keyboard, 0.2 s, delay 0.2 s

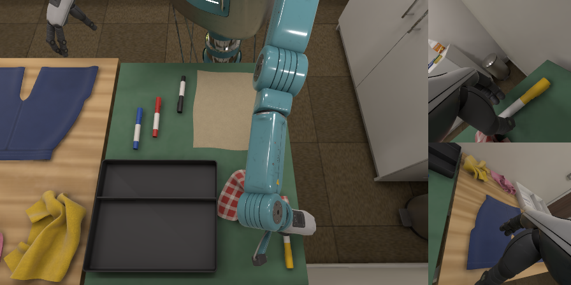R -385 556 548, 0 100 0, -58 0 -82, 96, tips 15 -12 123, 21 106 124, 4 106 125. L 195 670 39, 0 100 -3, -100 0 -1, 38, tips 15 -21 124, 21 -73 126, 4 -73 126. Base. Camera 699, 1 93 38, 100 -1 0

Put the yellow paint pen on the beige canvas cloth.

L> f2 x13 thumb 0 -4 0 index 0 2 0 middle 0 1 0
